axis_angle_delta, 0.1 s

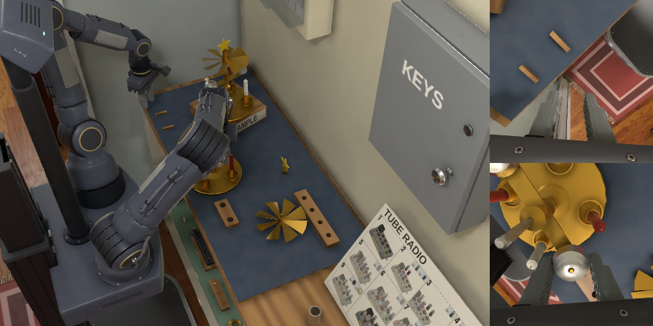R 408 35 140, -1 0 -100, 89 -45 -1, 38. L 295 381 137, -1 0 -100, -76 -65 1, 27. Base. Camera 34 -1103 1386, 26 64 -73, 92 -40 -3

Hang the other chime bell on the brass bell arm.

right position: -0.1 0.0 0.0; gripper: 5.1
left position: 0.0 0.0 0.0
